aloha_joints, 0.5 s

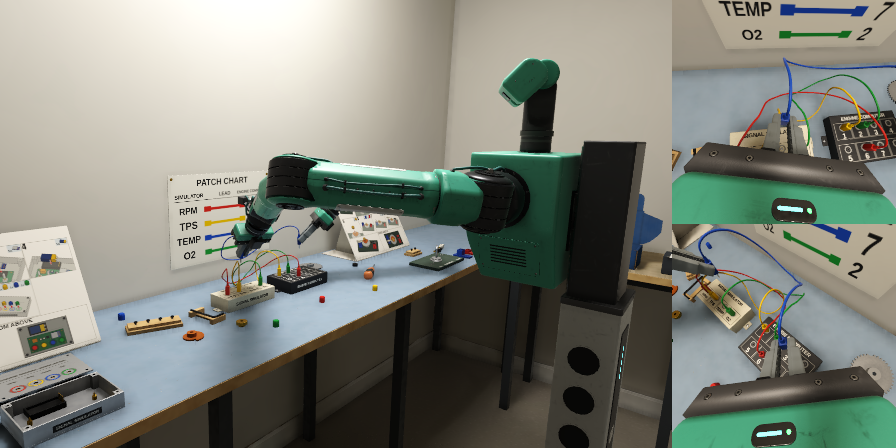R joints 83 16 -88 72 78 -44 7, 779 61 157, 44 53 -73, 77 -63 2, 11. L joints 99 47 -114 86 69 -36 40, 796 306 147, 66 -14 -74, -24 -97 -4, 11. Torso joints 637. Base. Camera -310 1209 504, 62 -76 -18, -77 -64 3
[1.723, 0.813, -1.994, 1.494, 1.200, -0.634, 0.692, 0.10, 1.448, 0.287, -1.544, 1.262, 1.353, -0.770, 0.129, 0.10, 0.637, 0.000, 0.000, 0.000]

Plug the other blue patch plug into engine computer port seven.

[1.604, 0.887, -1.986, 1.626, 0.870, -0.585, 0.990, 0.00, 1.347, 0.349, -1.605, 1.402, 1.149, -0.647, 0.331, 0.00, 0.637, 0.000, 0.000, 0.000]
